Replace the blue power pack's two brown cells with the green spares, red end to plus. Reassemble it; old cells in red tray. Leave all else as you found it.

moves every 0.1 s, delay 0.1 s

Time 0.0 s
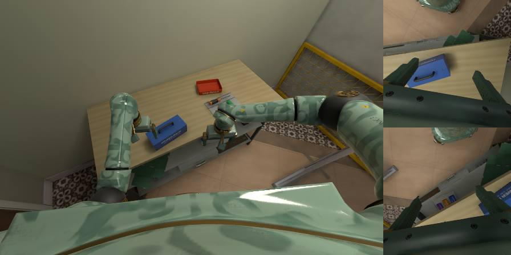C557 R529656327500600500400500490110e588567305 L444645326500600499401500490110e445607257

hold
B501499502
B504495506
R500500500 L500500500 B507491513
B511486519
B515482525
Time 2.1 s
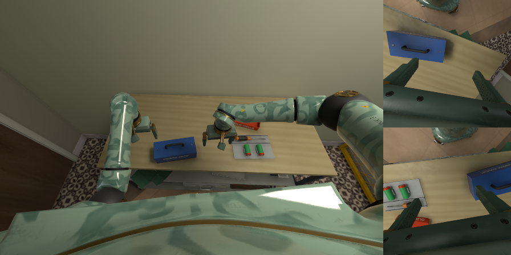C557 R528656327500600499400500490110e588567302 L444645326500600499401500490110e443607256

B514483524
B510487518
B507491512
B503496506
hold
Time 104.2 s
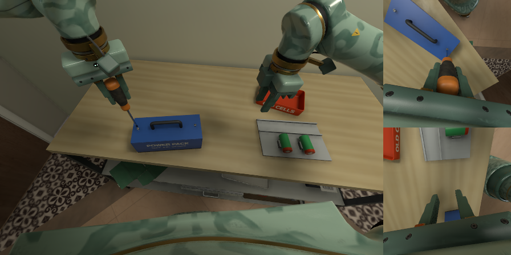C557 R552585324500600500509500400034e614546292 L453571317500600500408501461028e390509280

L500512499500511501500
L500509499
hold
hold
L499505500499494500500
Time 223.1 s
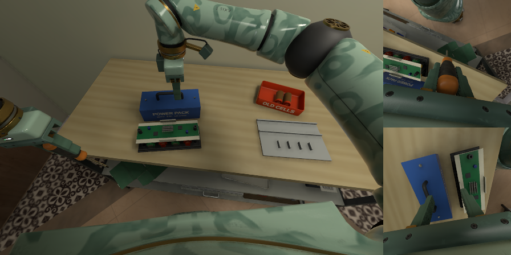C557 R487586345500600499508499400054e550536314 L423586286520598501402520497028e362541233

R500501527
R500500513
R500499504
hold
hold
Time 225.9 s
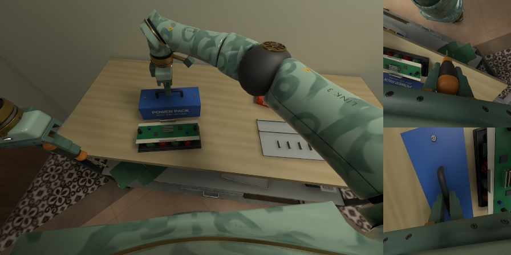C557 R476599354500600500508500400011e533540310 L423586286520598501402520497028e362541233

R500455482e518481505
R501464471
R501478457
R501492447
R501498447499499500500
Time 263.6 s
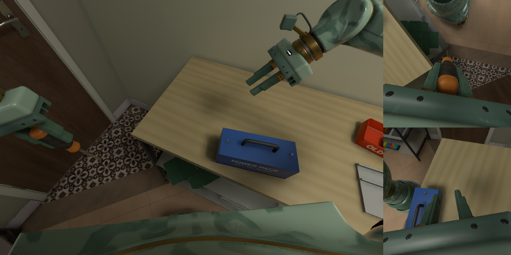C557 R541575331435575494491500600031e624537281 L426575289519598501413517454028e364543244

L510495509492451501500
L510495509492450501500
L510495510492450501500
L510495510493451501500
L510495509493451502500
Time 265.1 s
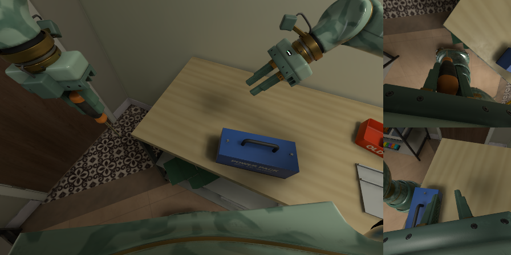C557 R541575331435575494491500600031e624537281 L441568305508600500599492512028e378541273

R500499499 L510494509497450501500e512491513
L510495509497450501500e511492512
L510495509497450501500e510491511
L509494509498450501500e510490510
L509494509499450502500e512490511
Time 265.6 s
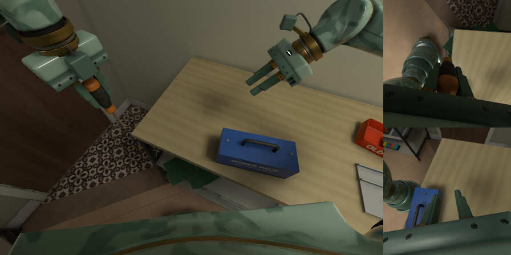C557 R541575331435575494491500600031e624537280 L447565311504600500539498592028e385535281

L510495509499450502500e512491511
L510495509499452501500e511491509
L508495508500457501500e509492507
L506496506500467501500e508493506
L504497504500479500500e505497504
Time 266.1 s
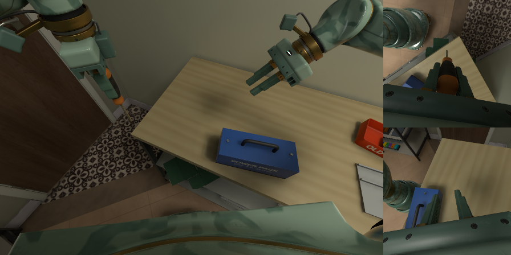C557 R541575331435575494491500600031e624537281 L452563316501600500460500592028e390531285

L502498502500489500500
hold
hold
hold
B498495495
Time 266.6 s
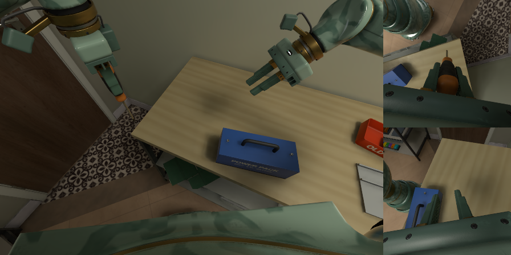C557 R541575331435575494491500600031e624537281 L453562317500600500442500582028e391530286

B495488487
B491480479
L504498498 B488472472
B485465465
B483462461
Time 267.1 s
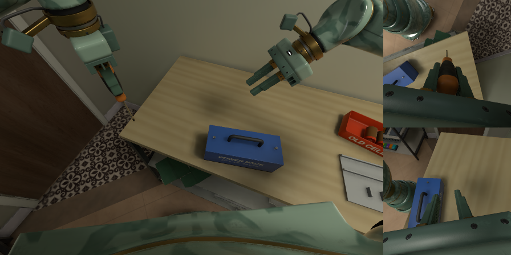C557 R541575331435576494491500600031e628537278 L453562317500600500442500582028e395530287

B482459457
B482459456
B482460458
B483462461
B485467466
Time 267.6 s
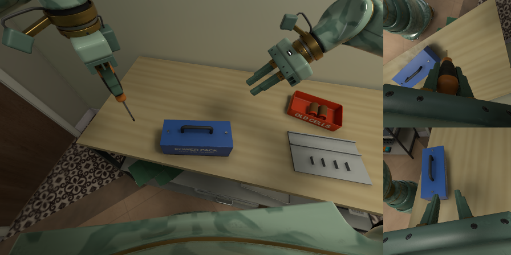C557 R541575331435575494491500600031e627537278 L453562317500600500442500582028e394530287

B488473472
B492481479
B496489488
hold
hold
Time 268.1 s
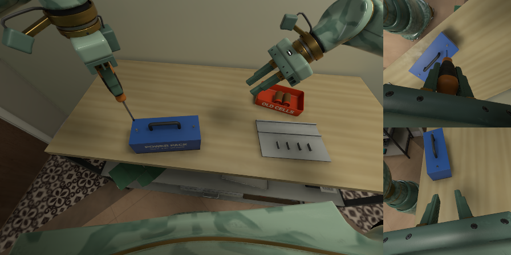C557 R541575331434575494491500600031e624537281 L453562317500600500442500582028e391530286

hold
hold
hold
L499510497
L496520495
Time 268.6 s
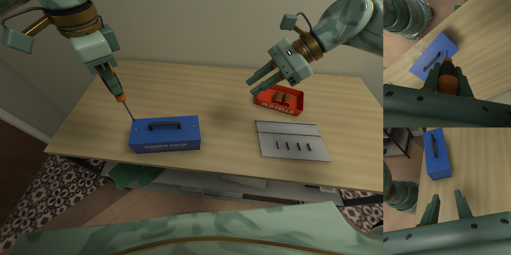C557 R541575331435575494491500600031e624537281 L453562317500600500442500582028e391530286

L496520496
L498517497
L500515498
L500511499
L500506499
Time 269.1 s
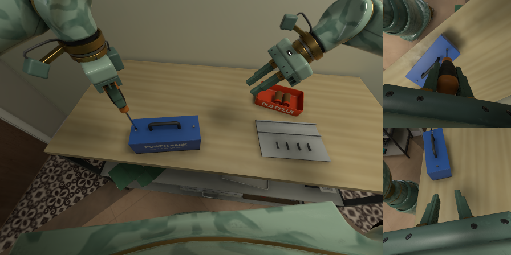C557 R541575331435575494491500600031e624537281 L452572315500600500442500582029e389537285

hold
hold
L500506500499525500500
L500506500499549500500
L500506500499557500500
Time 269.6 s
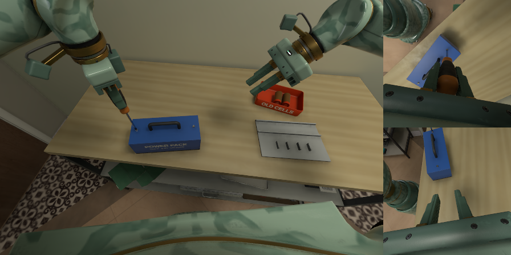C557 R541575331435575494491500600031e624537281 L452573316500600500465500594028e389535284

L501506500500558500500
L501506499500557500500
L500506499500558500500
L500506500499558500500
L500506500499558500500
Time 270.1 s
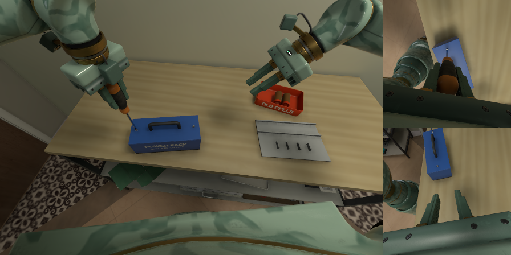C557 R541575331435575494491500600031e624537281 L452573315500600500567500574028e388528283

L500506499500558500500
L500506499500558499500
L500506500499558499500
L500506500499559499500
L500506499500558499500
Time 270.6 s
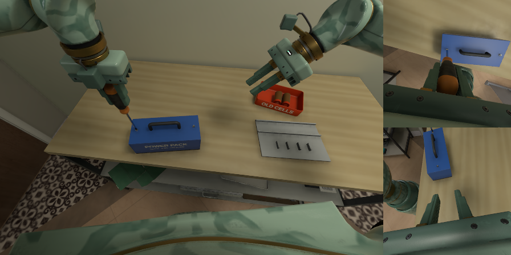C557 R541575331435575494491500600031e624537281 L452573315499600500599501485028e388523282

L500506499500558499500
L500506500499558499500
L500506500499558500500
L500506499499559500500
L500506499499559499500
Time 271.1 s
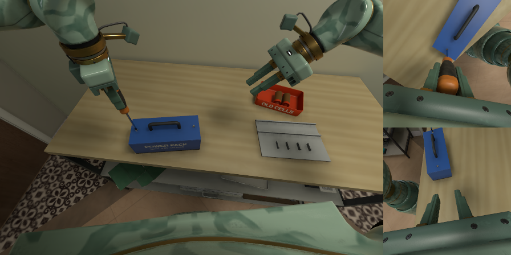C557 R541575331435575494491500600031e624537281 L451573315499600501521501402028e388517281

L500506500499558499500
L500506500498558500500
L500506500499558500500
L500505499499554500500
L500499499499534499500
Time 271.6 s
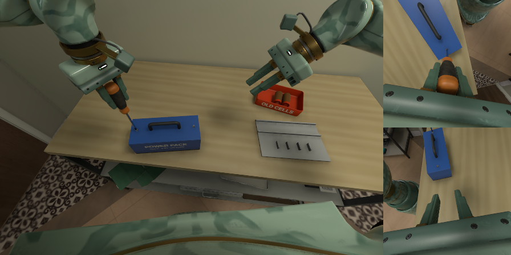C557 R541575331435575494491500600031e624537281 L451573315499600501430500429028e388513280

L500493499499508499500
L500492499499479500500
L500495499500456500500
L501498499500446500500
L500500499500445500500
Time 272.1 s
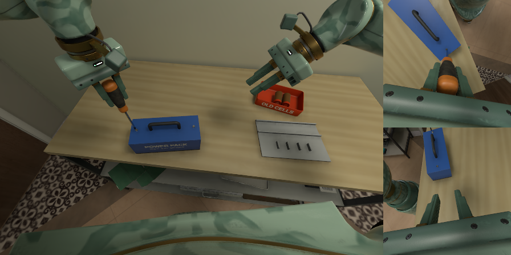C557 R541574331435575494491500600031e624537281 L451570315500600500442500419028e388513280

L500500499500444500500
L500499499500443500500
L501499500501444500500
L501500500501444500500
L500500499500444500500
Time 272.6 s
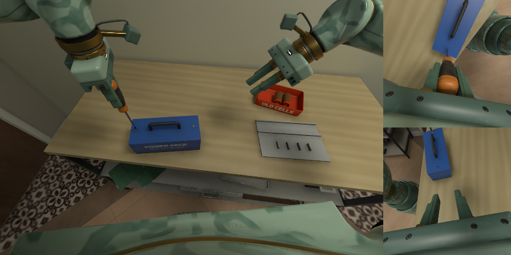C557 R541574331435575494491500600031e624537281 L452571315500600500534500406028e388516281

L500499499500444500500
L501499500500445500500
L501499500500445500500
L500500500500444500500
L500500500501444500500
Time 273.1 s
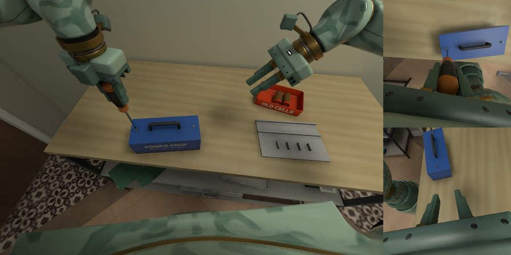C557 R541575331435575494491500600031e624537280 L452570315500600500599500484028e388521282

L500499499501443500500
L500499499500444500500
L500500500500445500500
L500500500500445500500
L500500500500444500500
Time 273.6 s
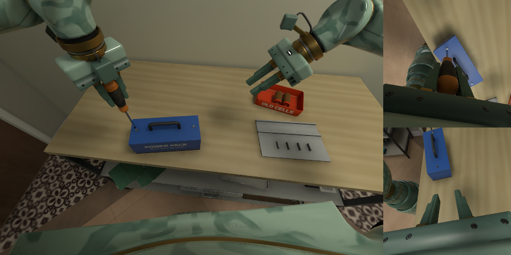C557 R541575331435575494491500600031e624537280 L452571315500600500552500585028e388527283

L500499500500444500500
L500499500500444499500
L500501499500448499500
L499507499500468500500e501515501
L500512499500490500500
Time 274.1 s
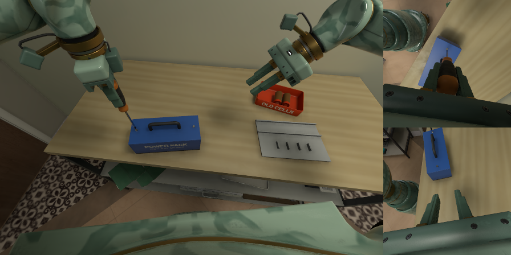C557 R541575331435575494491500600031e624537280 L452571315500600500461500592028e389533284

L500508499
L500506499
hold
hold
L501505500499524500500
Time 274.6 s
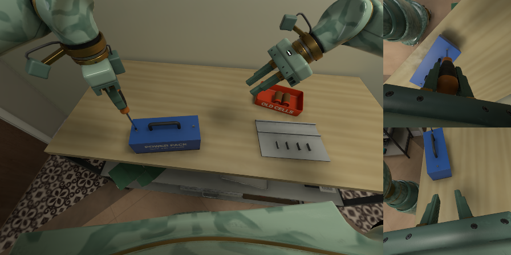C557 R541575331435575494491500600031e624537281 L452573316500600501453499588028e389536284

L501505500499548500500
L501505499500556500500
L501505499500556500500
L501505499500558500500
L500505499499558500500
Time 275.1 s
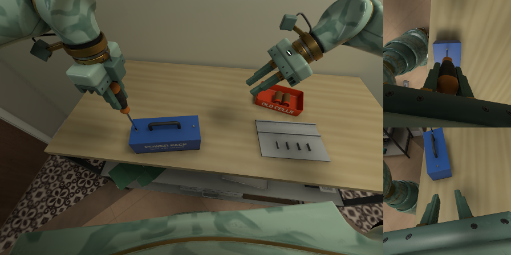C557 R541575331435575494491500600031e624537281 L452573315500600500527500596028e388530284

L500505499499558499500
L500504499499557499500
L500504499500557499500
L500504499500557499500
L500504499500557499500
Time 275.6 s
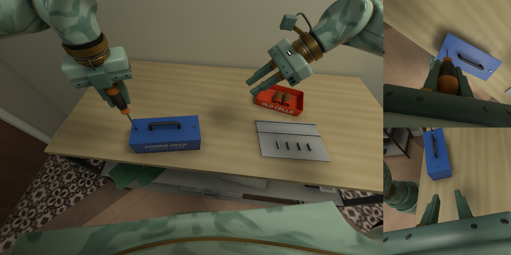C557 R541575331435575494491500600031e624537281 L452573315499600500598501522028e388524283

L500504500499557499500
L500503500499558499500
L500503499500558499500
L500503499500558499500
L500503500499556499500
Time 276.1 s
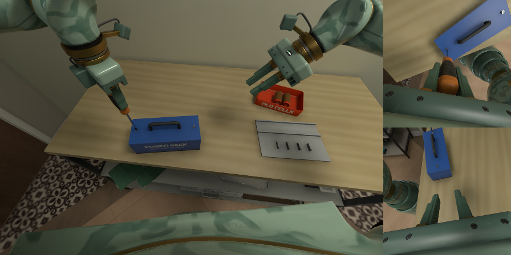C557 R541575331435575494491500600031e624537281 L452573315499600500565501424028e388519281

L500503500499557499500
L500503500499557499500
L500503500499558499500
L500503500499557499500
L501503500499557500500
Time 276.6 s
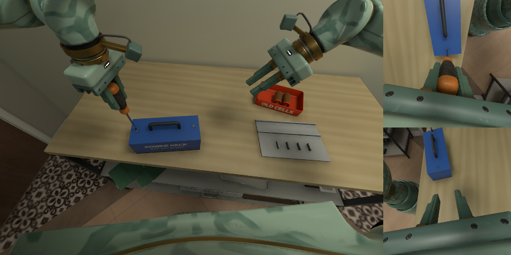C557 R541575331435575494491500600031e624537281 L451573315499600500456500410028e388514280

L501502500499554500500
L500496499499534499500
L500490499499508499500
L500491498500479500500
L500496498500455500500
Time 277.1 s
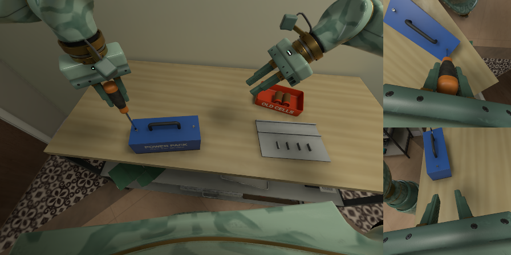C557 R541575331435575494491500600031e625537280 L451571315500600500413500451028e389511279

L500499499500446499500
L500499500500444500500
L500499499500444500500
L501499498501444500500
L500500499501444500500
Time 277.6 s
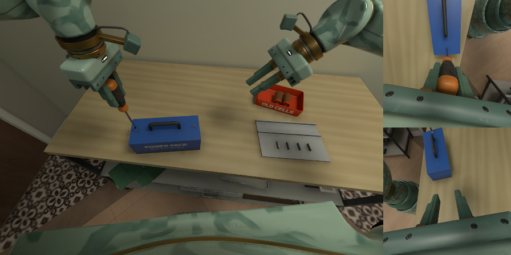C557 R541575331435575494491500600031e624537280 L452570315500600499491499400028e388514280

L500500499500444500500
L501499499500444500500
L501499499500444500500
L501500499500445500500
L501500499500444500500
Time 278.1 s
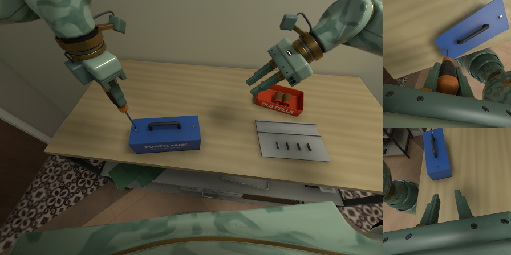C557 R541575331435575494491500600031e624537280 L452570315500600500583500445028e388518281

L501499500500443500500
L501499500501444500500
L500500500500445500500
L500500500500445500500
L500499500500444500500
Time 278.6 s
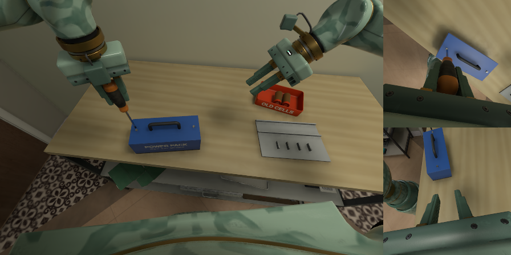C557 R541575331435575494491500600031e624537281 L452571315500600500588500547028e388524282

L500499500500445500500
L500499500500444500500
L500500500500444500500
L500500500500445500500
L500500500500449500500
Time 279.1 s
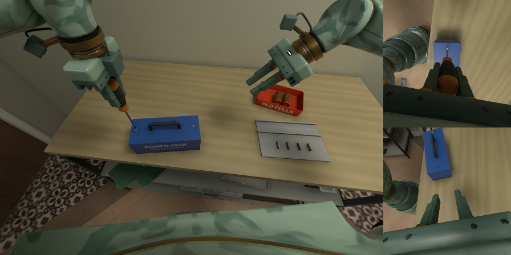C557 R541575331435575494491500600031e624537281 L452571315500600500491500600028e389531284

L500506500500468500500
L500512500500488500500
L500509499
hold
hold
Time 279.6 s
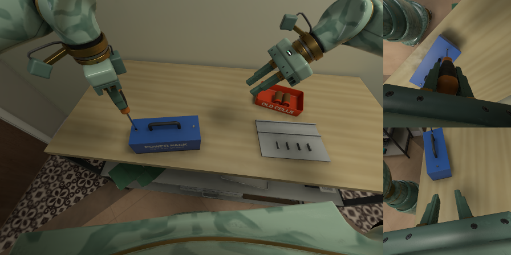C557 R541575331435575494491500600031e624537281 L452573316500600500452499588028e389534284

hold
L500504500500524500500
L501505499500548500500
L501505499500556500500
L501505499499557500500
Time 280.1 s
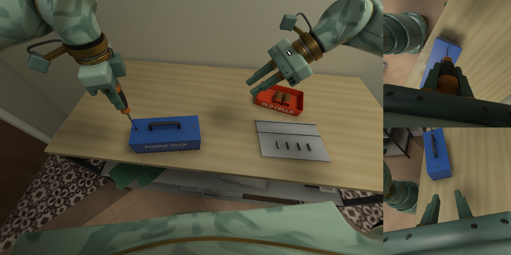C557 R541575331435575494491500600031e624537281 L452573316499600501496499600028e388530284

L500505499499557500500
L500505499500557499500
L500505499500558499500
L500505499500558499500
L500505499500557499500
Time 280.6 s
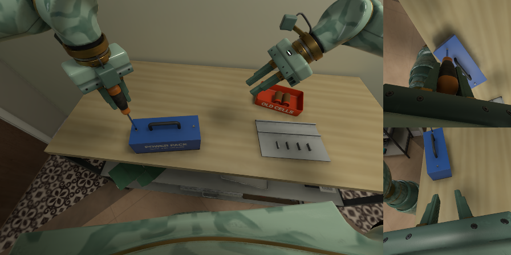C557 R541575331435575494491500600031e624537281 L452573315499600500580501560028e388525283

L499505500500558499500
L499505500499557499500
L500505500499558499500
L500504500500557499500
L500504500500557499500
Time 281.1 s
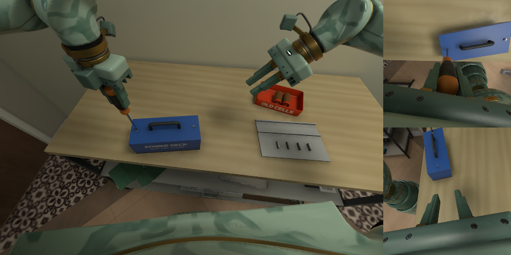C557 R541575331435575494491500600031e624537281 L452573315499600500586501449028e388519282

L500504500499557498500
L500504500499557499500
L500504500499557499500
L500504500499558499500
L500504500499558499500
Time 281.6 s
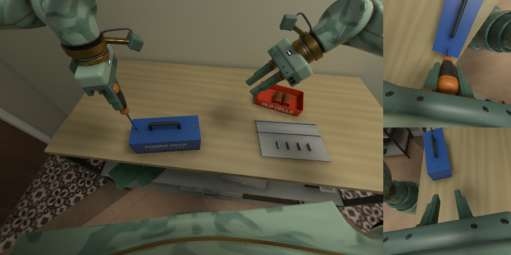C557 R541575331435575494491500600031e624537281 L451573315499600500508500400028e388515281

L500504500499558499500
L501504500499557499500
L501503500499553499500
L501497500499533499500
L500491499499509499500
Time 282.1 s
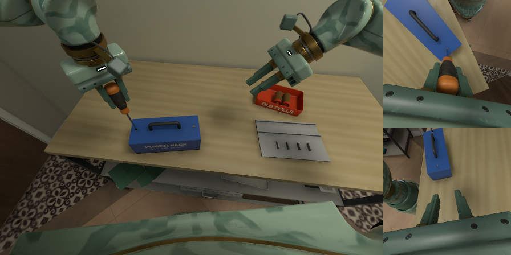C557 R541575331435575494491500600031e624537281 L451573316499600500414500448028e389512280

L500491498500479499500
L500496498500456500500
L500499499500446500500
L500499499500444500500
L500499498500444500500
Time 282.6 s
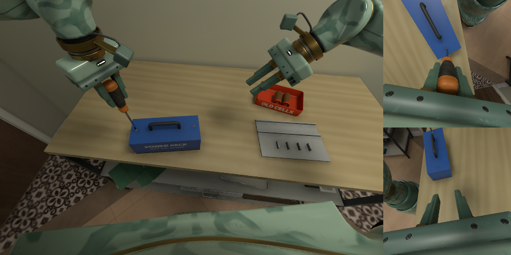C557 R541575331435575494491500600031e624537281 L451571315500600500451500413028e388512280

L500500498500444500500
L500500499501444500500
L501500499501444500500
L501499499500444500500
L501499499500444500500
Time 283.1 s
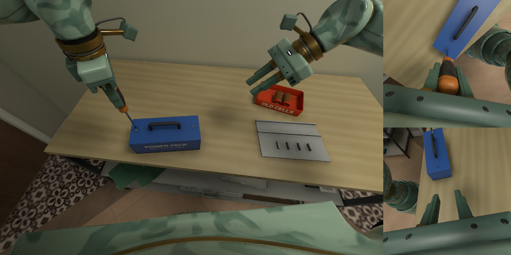C557 R541575331435575494491500600031e624537280 L452571315500600500562500422028e388517281

L501499499500445500500
L501500499500444500500
L501500500500444500500
L501499500500445500500
L501499500501444500500
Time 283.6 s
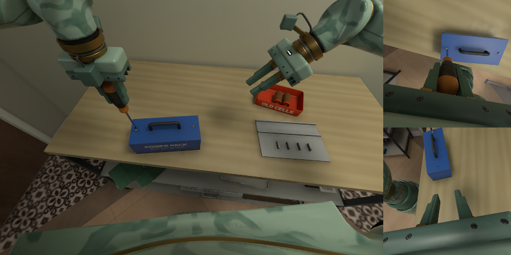C557 R541575331435575494491500600031e624537281 L452571315500600500599500516028e388522282

L501499500501444500500
L501500500500444500500
L500500501500444500500
L500499501500445500500
L500499500500444499500
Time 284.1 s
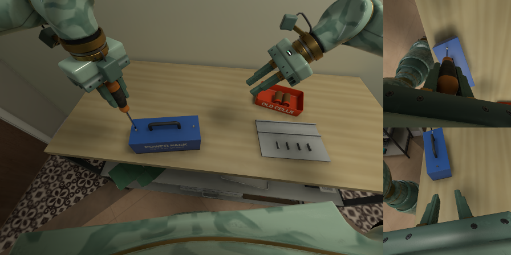C557 R541575331435575494491500600031e624537281 L452571315500600500543500590028e388526283

L500500500500445499500
L499501500500448500500
L500507500500468500500
L500512500500489500500
L500508499
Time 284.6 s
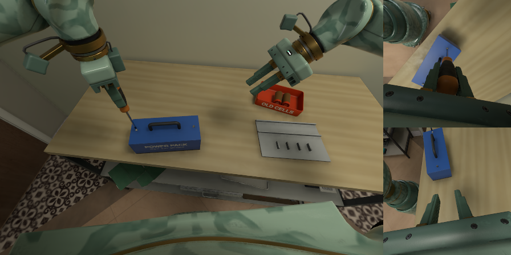C557 R541575331435575494491500600031e624537281 L452572316500600500454500589028e389532284

hold
hold
hold
L500505500499525500500
L501505499499548500500
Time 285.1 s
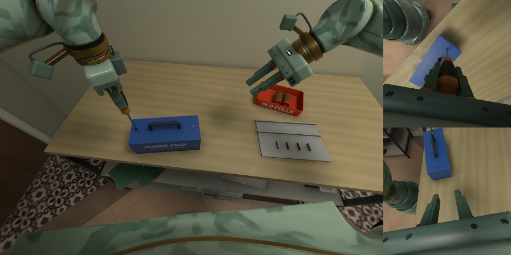C557 R541575331435575494491500600031e624537281 L452573316500600500457500590028e389532284

L501505499500556500500
L501505499500557500500
L500505499500558500500
L500505499500557499500
L499505499500558499500
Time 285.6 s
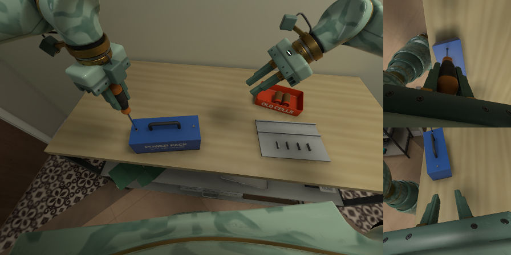C557 R541575331435575494491500600031e624537281 L453573315499600500547501588028e388527284

L499505499500557499500
L499505499500557499500
L499505500500557499500
L499505500500557499500
L499505500500558498500
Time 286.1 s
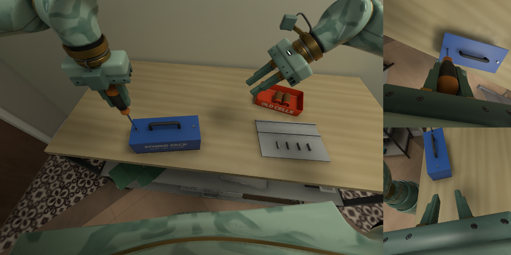C557 R541575331435575494491500600031e624537281 L452573315499600499600501501028e388521282

L500504500500558498500
L500504501500558499500
L500504501500556499500
L500504501499558498500
L500504501499558498500
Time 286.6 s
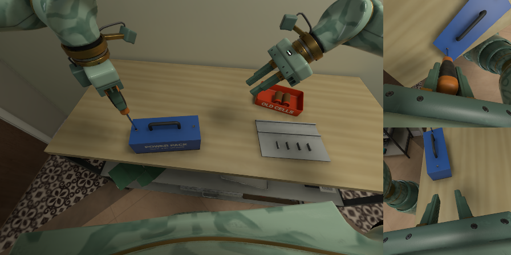C557 R541575331435575494491500600031e624537281 L451573315498600500549501413028e388516281

L501504501499558498500
L501504500499558499500
L501504500499557499500
L501504500499558499500
L501503500499553499500
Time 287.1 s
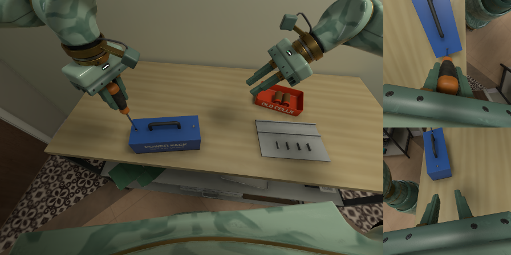C557 R541575331435575494491500600031e624537281 L451573316499600500438499422028e389512280

L501497500499533499500
L501491500499508499500
L500491499500479499500
L499496498500456500500
L499499498500447500500
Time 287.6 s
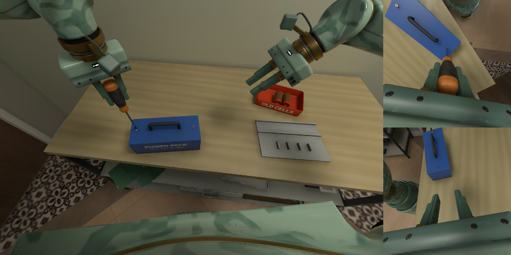C557 R541575331435575494491500600031e624537280 L451571316500600500421500439028e389511279

L500499498500444500500
L500499498500444500500
L500500498500445500500
L501500498501445500500
L501500498501444500500
